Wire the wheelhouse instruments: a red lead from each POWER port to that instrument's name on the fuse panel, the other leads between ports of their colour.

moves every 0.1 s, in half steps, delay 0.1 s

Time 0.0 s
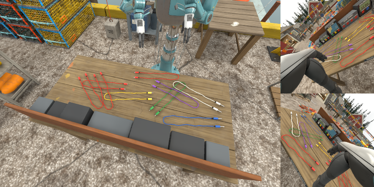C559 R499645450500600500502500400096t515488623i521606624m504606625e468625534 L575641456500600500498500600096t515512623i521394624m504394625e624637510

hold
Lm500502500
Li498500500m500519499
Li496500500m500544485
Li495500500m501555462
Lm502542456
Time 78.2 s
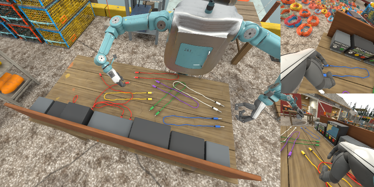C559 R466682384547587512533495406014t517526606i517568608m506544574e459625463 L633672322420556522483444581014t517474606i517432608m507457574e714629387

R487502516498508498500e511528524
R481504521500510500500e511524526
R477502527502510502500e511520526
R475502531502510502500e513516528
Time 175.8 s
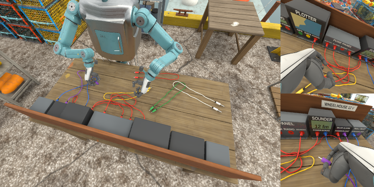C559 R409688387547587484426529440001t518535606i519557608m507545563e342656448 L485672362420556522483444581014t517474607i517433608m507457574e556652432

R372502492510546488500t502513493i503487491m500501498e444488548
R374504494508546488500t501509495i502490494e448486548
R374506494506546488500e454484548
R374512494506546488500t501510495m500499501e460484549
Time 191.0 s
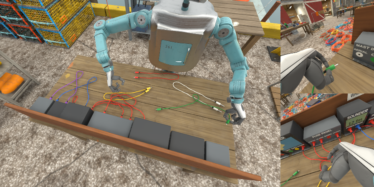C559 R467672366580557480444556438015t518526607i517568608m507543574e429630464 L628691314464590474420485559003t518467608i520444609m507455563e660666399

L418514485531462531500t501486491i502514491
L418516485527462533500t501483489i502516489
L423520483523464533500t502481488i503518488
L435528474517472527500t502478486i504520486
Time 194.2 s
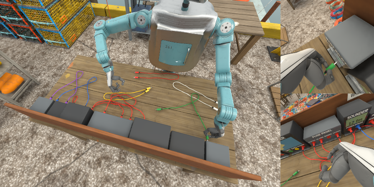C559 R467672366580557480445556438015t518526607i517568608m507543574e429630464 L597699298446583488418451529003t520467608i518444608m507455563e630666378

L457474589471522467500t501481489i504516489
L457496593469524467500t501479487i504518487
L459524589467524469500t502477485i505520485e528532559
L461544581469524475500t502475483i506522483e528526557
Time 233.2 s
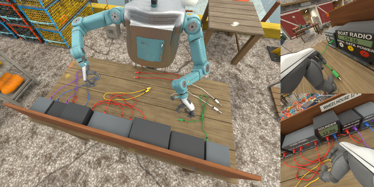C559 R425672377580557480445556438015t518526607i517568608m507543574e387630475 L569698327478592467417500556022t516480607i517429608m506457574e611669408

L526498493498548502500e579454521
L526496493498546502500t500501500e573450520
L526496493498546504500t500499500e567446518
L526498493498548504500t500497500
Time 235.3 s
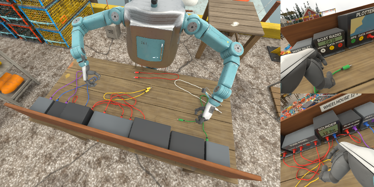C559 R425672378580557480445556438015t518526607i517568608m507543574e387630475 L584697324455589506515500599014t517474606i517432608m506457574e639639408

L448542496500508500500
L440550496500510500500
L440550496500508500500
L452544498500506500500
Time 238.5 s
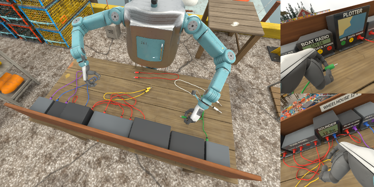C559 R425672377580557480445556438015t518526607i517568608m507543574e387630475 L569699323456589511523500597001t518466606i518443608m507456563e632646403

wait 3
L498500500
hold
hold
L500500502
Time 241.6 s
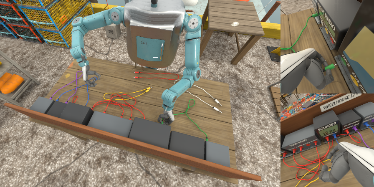C559 R425672377580557480445556438015t518526607i517568608m507543574e387630475 L530703315441576473419444520002t518466606i519443607m507455563e583666388

L500500500t501489495i502511494m500500499
Lt502490495i502510494
hold
L500500498m500500501
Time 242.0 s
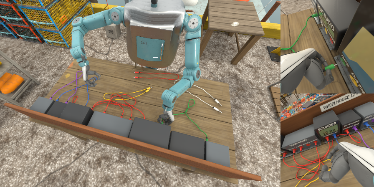C559 R425672377580557480445556438015t518526607i517568608m507543574e387630475 L530703315441576473419444520002t518466606i519443607m507455562e583666389

L496502494500498500500
L492502488500496500500
L493502482
L493500480500498500500
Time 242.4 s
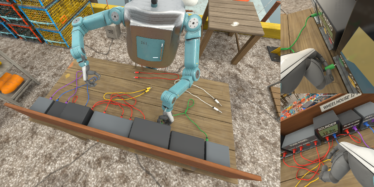C559 R425672378580557480445556438015t518526607i517568608m507543574e387630475 L529703313441576472419444518002t518466606i519443607m507455562e581665387

L495500480
L495500482
L496500486
L498500490t502488494i503511493
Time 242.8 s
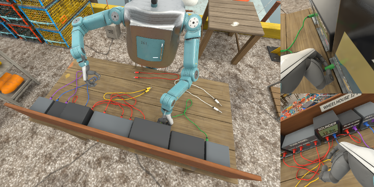C559 R425672378580557480445556438015t518526607i517568608m507543574e387630475 L528703309442576471419444518002t518466606i519443607m507455562e578663385

Lt502486493i503513492
Lt502484491i501517489
Lt503482490i498519486
hold
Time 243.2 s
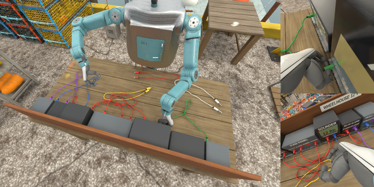C559 R425672378580557480445556438015t518526607i517568608m507543574e387630475 L528703308442576471419444518001t517465606i519443608m507455563e578663385

Lt504486493i503514491m500500499
Lt504490495i502511493
L498500496498498500500t504489495
L496500492496496502500t503486493i503513491
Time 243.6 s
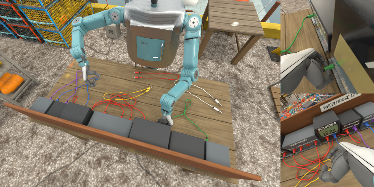C559 R425672378580557480445556438015t518526607i517568608m507543574e387630475 L527703308442576470419444518002t518466606i519443608m507455562e578663385

L492498486494496502500t503484491i503516489m500500501
L491496480492494502500t504482490i504518488
L489494478492494502500t505480488i505520486
L489494478494496502500t506478487i505521484
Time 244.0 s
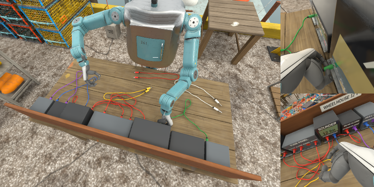C559 R425672378580557480445556438015t518526607i517568608m507543574e387630475 L527703306442574465419444517001t516465605i518443608m507455563e577663385

L491494484496498502500t504478486
L491494484496500502500
Li505522484
hold
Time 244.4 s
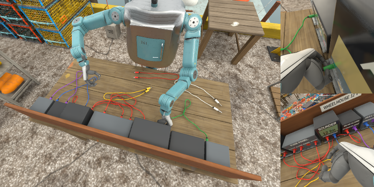C559 R425671378580557480445556438015t518526607i517568608m507543574e387630475 L527703306442573464419444517001t515464604i518442608m507455563e576663385

hold
R489512518496486508500 L496498494t503488493i503514492
R479526539491468518500 L500500502t500499500i500502500
R466538565485450526500 L500500502t500501500i500499500
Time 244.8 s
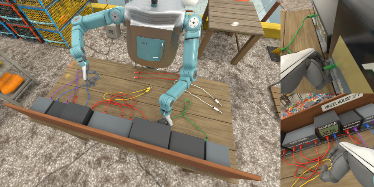C559 R422675384577563489451548428015t518526607i517568608m507543574e386626478 L527703306442572463419444518002t515465605i518441608m507455563e577664386

R459544583481438531500 Lt500502500
R459546587477438531500 Lt500503500i500499499
R463544581475442527500 Lt500503501i500499500
R461540577475444525500e503452516 L500500502t500508501i499492500m500501504e498502500
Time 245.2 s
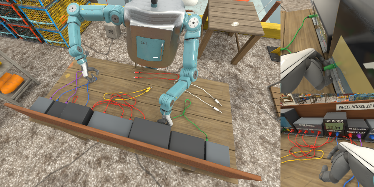C559 R414684400565576506475529408015t518526607i517568608m507543574e385607484 L527703306442572463419444518006t515467605i518439608m507455563e577664386

R461538575473448523500e505480524 L500494504t501507502i499491500m500501506e506500498
R464538573471450519500e507492528 L502490508t501504500i499494499m500500506
R470538571473452517500e505502522 L506480512t502501500i500499500m500500506
R474534561476458513500 L509464526500502500500m500501505
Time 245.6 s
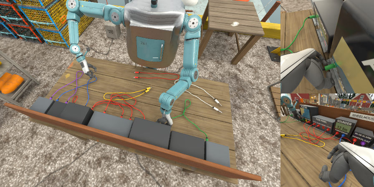C559 R405693417548587510511506401015t518526607i517568608m507543574e387605489 L527700308442573463419444518015t517474606i517432608m507456571e579665386

R480524547482470509500 L519446541498508502500m500501504
R491516526490484504500 L534446553494524502500m500501503
L552448556490540504500
R502500500 L566452558488552508500e623494542
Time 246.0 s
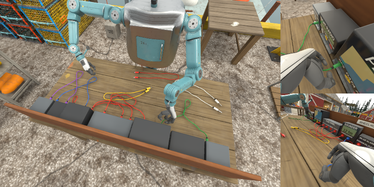C559 R403696422545589509521499402015t518526607i517568608m507543574e387605490 L534689318435570470424444533014t517474606i517432608m507457574e592666391

L572454558488560510500
L574454559488564512500
L574454559490566514500
L574454557492566514500
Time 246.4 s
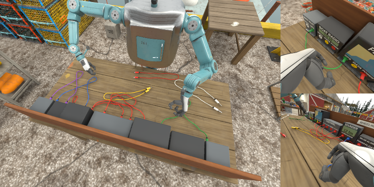C559 R403696422545589509521499402015t518526607i517568608m507543574e387605490 L549680332422563496451444566014t517474606i517432608m507457574e619660402

L566456550492558514500
L551464540494544512500
L533476525498530508500
L516490511
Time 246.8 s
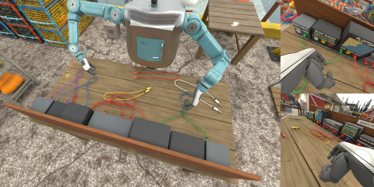C559 R403696422545589509521500402015t518526607i517568608m507543574e387605490 L560672342421557521481444581014t517474606i517432608m507457574e633651410

L506498502500504502500
hold
L500500500
hold
hold
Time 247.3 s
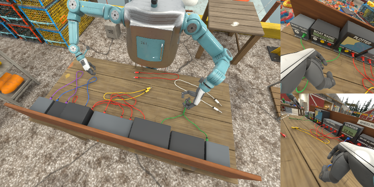C559 R403696422544589509521500402015t518526607i517568608m507543574e387605490 L560672342420557521482444581014t517474606i517432608m507457574e633651411

hold
R500500502
hold
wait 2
B500504502
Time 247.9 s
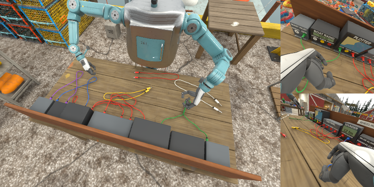C559 R403696422545589509521500402015t518526607i517568608m507543574e387605490 L560672342420557521482444581014t517474606i517432608m507457574e633651411

B501513505
B503525509
B504536513
B504545517
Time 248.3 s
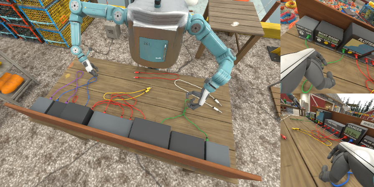C559 R416696414544589511524500403015t518526607i517568608m507543574e396605483 L576672339420557519479444580014t517474606i517432608m507457574e644651410

B505552520
B506558522
B506562523
B506564524
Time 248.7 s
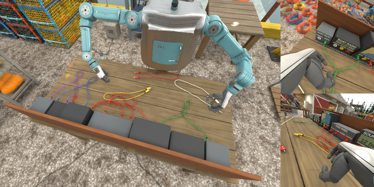C559 R446696398543589514531500405015t518526607i517568608m507543574e419605466 L610672334419557513474444579014t517474606i517432608m507457574e672651410

B506563524
B505561524
B505558522
B505552520
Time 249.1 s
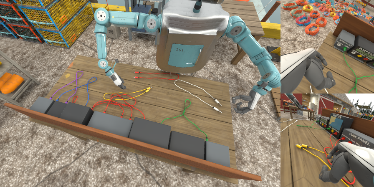C559 R477696383542589517538500407015t518526607i517568608m507543574e446605449 L646672332418556507468444577014t517474606i517432608m507457574e702651412

B504545517
B503536514
B503525510
B502514506
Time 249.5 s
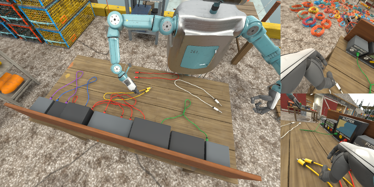C559 R494696377541589518541500409015t518526607i517568608m507543574e463605440 L665672332417556504465444575014t517474606i517432608m507457574e721651415

hold
hold
hold
hold
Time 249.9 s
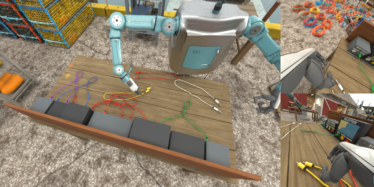C559 R494696377542589518541500409015t518526607i517568608m507543574e464605440 L665672332418557504465444575014t517474606i517432608m507457574e722651415

hold
hold
hold
R514514504500496500500i500499500
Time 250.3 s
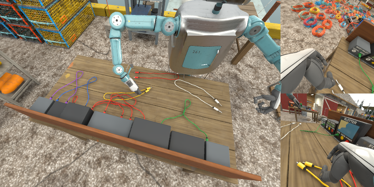C559 R494696377541589518541500409015t518526607i517568608m507543574e464605439 L665672332418557504465444575014t517474606i517432608m507457574e722651415

R532528511500490500500t500505498i501495498m500500499
R551546518500484500500t500502500i500498500m499500500
R559556520500482500500t500506498i501495498m500500499
R551554520500486500500t500500501i500501501m500500501
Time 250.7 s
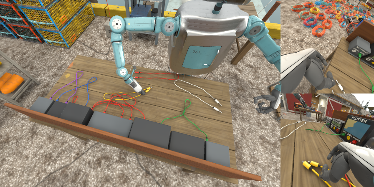C559 R505706380539589523551499414008t518530606i518564607m506543574e464611436 L665672332418557504465444575014t517474606i517432608m507457574e722651415

R536544515500492500500
R520530509
R508516504500498500500
R502506500
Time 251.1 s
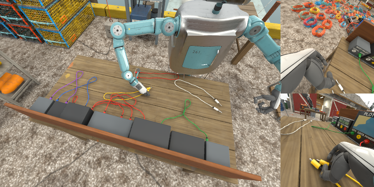C559 R509712382539589524554499416010t518529607i518566608m506543575e464616434 L665672332418557504465444575014t517474606i517432608m507457574e722651415

Rm500500499
R500500500t500499500
hold
hold
